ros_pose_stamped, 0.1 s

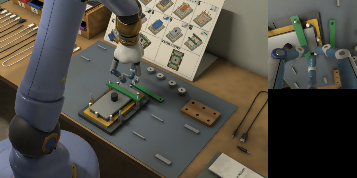R 477 68 89, 3 0 -100, 73 -68 3, 14, tips 0 -17 144, 13 7 144, -12 7 144. Base. Camera -268 -530 865, 60 47 -65, 63 -78 2
pose: {position: {x: 0.4771, y: 0.0682, z: 0.0887}, orientation: {x: 0.917, y: 0.398, z: 0.016, w: 0.007}}
gripper: {position: 0.0143}
thumb: {thumb_x: 0.0000, thumb_y: -0.0167, thumb_z: 0.1445}
index: {index_x: 0.0126, index_y: 0.0074, index_z: 0.1441}
middle: {middle_x: -0.0122, middle_y: 0.0072, middle_z: 0.1442}
base: {forward: 0.0000, left: 0.0000, turn_left: 0.000}

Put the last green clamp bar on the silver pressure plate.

pose: {position: {x: 0.5193, y: 0.0532, z: 0.0754}, orientation: {x: 0.820, y: 0.572, z: 0.007, w: 0.004}}
gripper: {position: 0.0224}
thumb: {thumb_x: 0.0000, thumb_y: -0.0201, thumb_z: 0.1467}
index: {index_x: 0.0174, index_y: 0.0103, index_z: 0.1468}
middle: {middle_x: -0.0170, middle_y: 0.0100, middle_z: 0.1470}
base: {forward: 0.0002, left: -0.0001, turn_left: 0.000}
